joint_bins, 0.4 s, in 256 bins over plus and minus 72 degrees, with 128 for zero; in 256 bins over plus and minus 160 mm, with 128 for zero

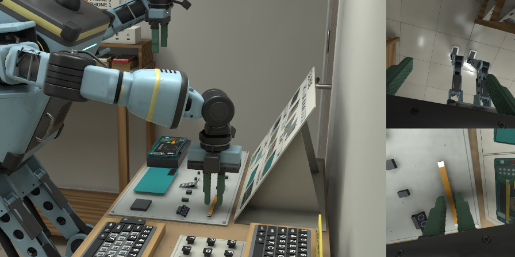R joints 124 49 -111 68 -80 77 -72, 600 -423 878, 0 0 -100, 100 -1 0, 16. L joints 140 57 -77 131 122 -105 80, 329 231 1105, 0 0 -100, 0 -100 0, 110. Torso joints 401. Base. Camera 756 -1616 1405, -16 94 -29, 98 17 1

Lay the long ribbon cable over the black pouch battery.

127 128 128 128 128 127 128 37 128 128 128 128 128 128 128 255 128 128 128 128
